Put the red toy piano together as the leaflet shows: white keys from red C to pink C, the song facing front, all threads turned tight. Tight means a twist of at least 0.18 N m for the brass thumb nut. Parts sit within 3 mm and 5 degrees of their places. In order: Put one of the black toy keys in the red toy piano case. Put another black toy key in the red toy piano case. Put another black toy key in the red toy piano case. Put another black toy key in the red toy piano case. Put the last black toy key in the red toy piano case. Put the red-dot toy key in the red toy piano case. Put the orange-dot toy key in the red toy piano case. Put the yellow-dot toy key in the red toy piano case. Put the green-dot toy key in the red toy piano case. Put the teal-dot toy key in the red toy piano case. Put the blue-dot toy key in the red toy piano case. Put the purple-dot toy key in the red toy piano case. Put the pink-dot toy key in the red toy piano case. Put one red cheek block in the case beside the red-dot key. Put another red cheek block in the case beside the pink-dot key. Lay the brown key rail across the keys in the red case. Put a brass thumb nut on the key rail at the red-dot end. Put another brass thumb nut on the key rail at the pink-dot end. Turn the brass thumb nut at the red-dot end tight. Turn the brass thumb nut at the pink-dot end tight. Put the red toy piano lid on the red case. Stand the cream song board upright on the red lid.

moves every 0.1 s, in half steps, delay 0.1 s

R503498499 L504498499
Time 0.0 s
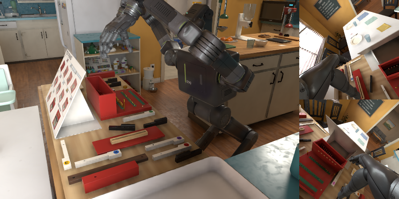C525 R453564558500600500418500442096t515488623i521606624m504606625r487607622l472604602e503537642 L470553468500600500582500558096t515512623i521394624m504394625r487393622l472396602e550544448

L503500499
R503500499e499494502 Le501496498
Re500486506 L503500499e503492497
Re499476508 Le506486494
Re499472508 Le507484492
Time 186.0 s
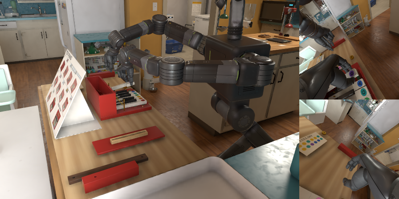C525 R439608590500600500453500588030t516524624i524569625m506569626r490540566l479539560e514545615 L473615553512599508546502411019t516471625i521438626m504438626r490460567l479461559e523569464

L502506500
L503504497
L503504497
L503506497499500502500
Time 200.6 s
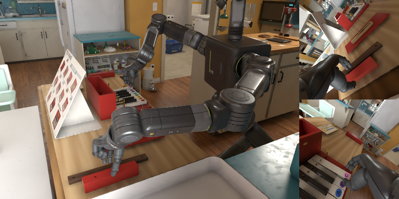C525 R471619560485599493447498585031t515524624i523570625m506569625r490540566l479539560e512545612 L473621389485599492547500412044t514483625i523424625m506423625r490460567l479461559e561574395

R467492549501502498500
R452504570503502495500
R438508583503502495500
R436508588503504495500e518534539
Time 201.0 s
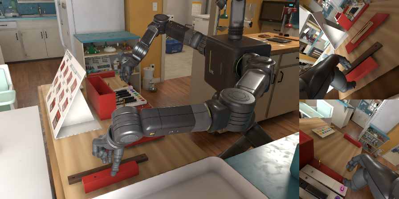C525 R463618570487599494448498585031t515524624i523570625m506569625r490540566l479539560e515545617 L473621389485599492547500412044t514483625i523424625m506423625r490460567l479461559e561574395

R436506588503504495500e516530533
R436504590503504495500e511518520
R435502586503502495500
R435498586503502495500 L502496501
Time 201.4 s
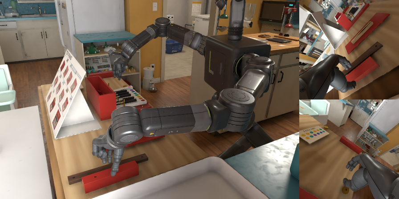C525 R449619588491600496450499586031t515524624i523570625m506569625r490540566l479539560e519551624 L472621390485599492547500412044t514483625i523424625m506423625r490460567l479461559e561574394

R435500586503504495500
R435498586503504495500
R435496584503502495500e481506480
R435496584503502495500
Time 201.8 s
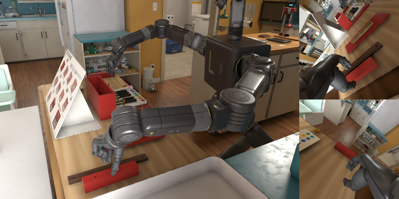C525 R436619606496600498451500587031t515524624i523570625m506569625r490540566l479539560e518553624 L473621390485599492547500412044t514483625i523424625m506423625r490460567l479461559e561574394

R433494585503504497500
R434498582503504495500
R441500570
R456506554
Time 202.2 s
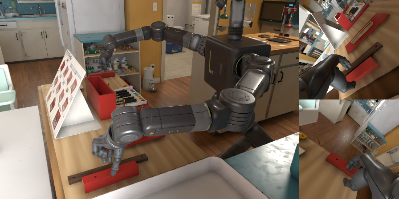C525 R422619623500600500453500588031t515524624i523570625m506569625r490540566l479539560e513556618 L473621390485599492547500412044t514483625i523424625m506423625r490460567l479461559e561574394

R473506533502500500500
R489502513
hold
hold
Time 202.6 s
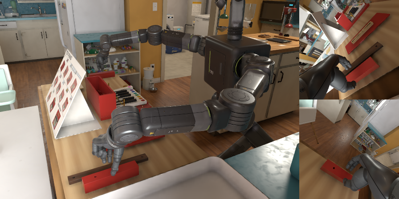C525 R417620629501600500453500589031t515524624i523570625m506569625r490540566l479539560e508561611 L472621390485599492547500412044t514483625i523424625m506423625r490460567l479461559e561574394

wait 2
R502498500
hold
R503498497
hold
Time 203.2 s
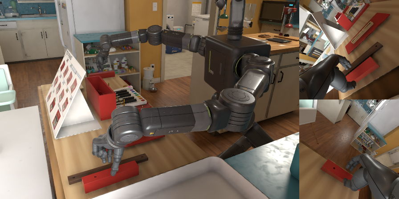C525 R417620629501600500454500589031t515524624i523570625m506569625r490540566l479539560e508561611 L473621390485599492547500412044t514483625i523424625m506423625r490460567l479461559e561574394

hold
hold
L500512502
L499528502
L499536502
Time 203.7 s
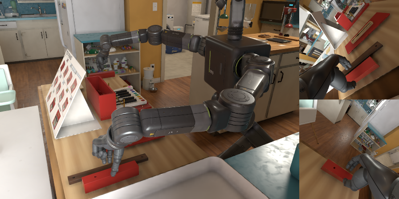C525 R417620629500600500454500589031t515524624i523570625m506569625r490540566l479539560e508561611 L472622390485599492547500412044t514483625i523424625m506423625r490460567l479461559e561574394

L500530502
L502516501
hold
hold
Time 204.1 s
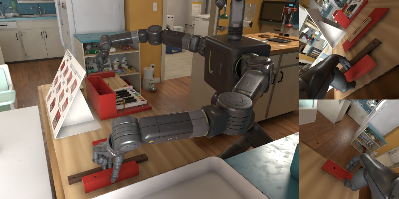C525 R417620629501600500453500589031t515524624i523570625m506569625r490540566l479539560e508561611 L472628390485599492547500412044t514483625i523424625m506423625r490460567l479461559e560577395

Lt502491500i498508500m498507500
Lt502487500i498510501m498511501
Lt502489500i498511500m498511500
Lt501491500i499507500
L502500501t502486498i499511498m500508499
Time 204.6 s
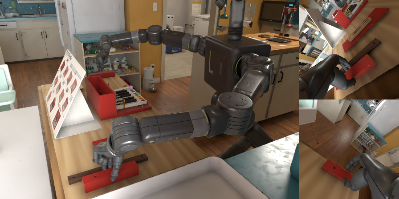C525 R417620629500600500454500589031t515524624i523570625m506569625r490540566l479539560e508561611 L472628390485599492547500412030t516476625i521431626m504431626r490460567l479461559e560577395

Lt502481495i499515496m500510497
Lt502478494m501513496
Lt502477493m501514494
Lt502475492m501515493
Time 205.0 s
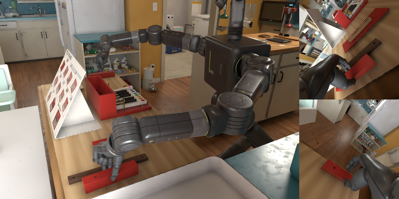C525 R417620629501600500454500589031t515524624i523570625m506569625r490540566l479539560e508561611 L472628390485598492547500412028t516476626i520433626m504433626r490460567l479461559e560577395

Lt501473492
hold
hold
R513488486
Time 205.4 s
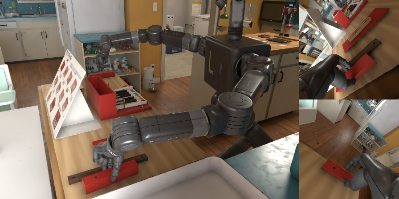C525 R417620629501600500454500589031t515524624i523570625m506569625r490540566l479539560e508561611 L472628390485599492547500412027t517476625i520433626m504434626r490460567l479461559e560577395

R527480468e516472521
R546480445e525464533
R560488427e527470534
R569496415e525488533
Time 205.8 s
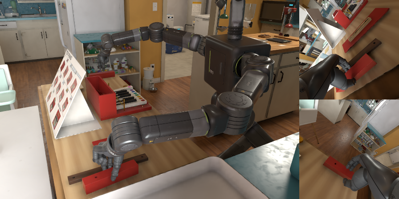C525 R422618623500600500454500589031t515524624i523570625m506569625r490540566l479539560e511556615 L472628390485599492547500412027t517476625i520433626m504434626r490460567l479461559e560577395

R569498413e519498526
R568502411e512500516
R568498411e505490503
R568498411
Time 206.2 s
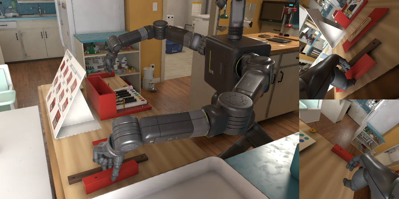C525 R435618606500600501454499589031t515524624i523570625m506569625r490540566l479539560e516554621 L472628390485599492547500412027t517476625i520433626m504434626r490460567l479461559e560577395

R569498413
R568498411
R568496411e486488477
R568496411e483488471
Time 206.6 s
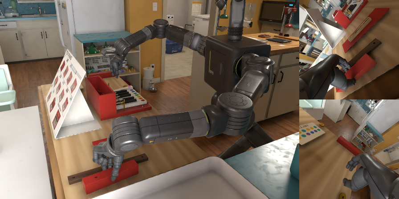C525 R449618588500600501454499589031t515524624i523570625m506569625r490540566l479539560e516552621 L472628390485599492547500412027t517476625i520433626m504434626r490460567l479461559e560577395

R568494411498502500500e480478462
R567496413e479478458
R564498416e476484452
R551506434e477498456
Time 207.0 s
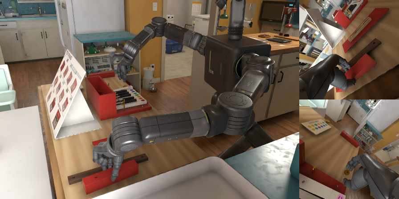C525 R462617570499600500454500589031t515524624i523570625m506569625r490540566l479539560e512548614 L472628390485599492547500412027t517476625i520433626m504434626r490460567l479461559e560577395

R536514454e481504466
R521518476
R508516492
R502518501
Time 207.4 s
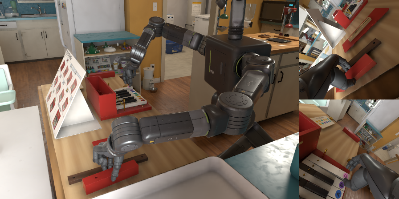C525 R470620560499600500454500589031t515524624i523570625m506569625r490540566l479539560e508548607 L472628390485599492547500412027t517476625i520433626m504434626r490460567l479461559e560577395

R500516502
R502508500
R503502495
R505498495
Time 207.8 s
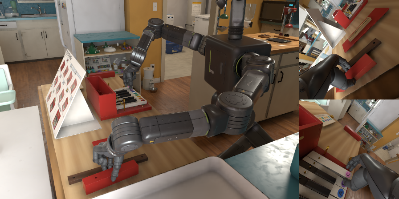C525 R470623560500600500454500589031t515524624i523570625m506569625r490540566l479539560e508550607 L472628390485599492547500412027t517476625i520433626m504434626r490460567l479461559e560577395

R505498495
R505498495
R505498495
hold
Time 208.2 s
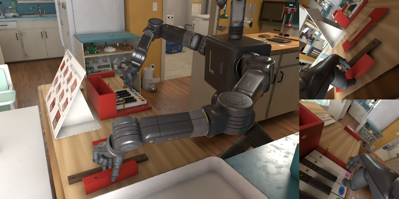C525 R471623558500600500454500589031t515524624i523570625m506569625r490540566l479539560e507550606 L472628390485599492547500412027t517476625i520433626m504434626r490460567l479461559e560577395

hold
R500498506
R497494511
R495484512
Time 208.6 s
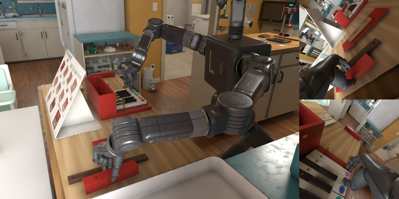C525 R471623558500600500454500589031t515524624i523570625m506569625r490540566l479539560e507550606 L472628390485599492547500412027t517476625i520433626m504434626r490460567l479461559e560577395

R496472509
R500464506
R501462504
R502474501
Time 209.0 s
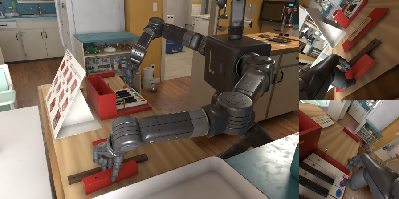C525 R470619560500600500454500589031t515524624i523570625m506569625r490540566l479539560e509548608 L472628390485599492547500412027t517476625i520433626m504434626r490460567l479461559e560577395

hold
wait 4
R500500502
hold
hold
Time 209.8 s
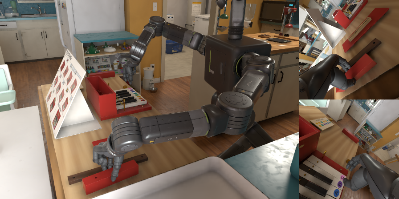C525 R470616560500600500454500589031t515524624i523570625m506569625r490540566l479539560e509547608 L472628390485599492547500412027t517476625i520433626m504434626r490460567l479461559e560577395

hold
R492492516t500494500i500506500m500507500e505494505 L512482514
R478488534t500493500i500507500m500508500e513492517 L520468532
R461494559 L528454563e550480469
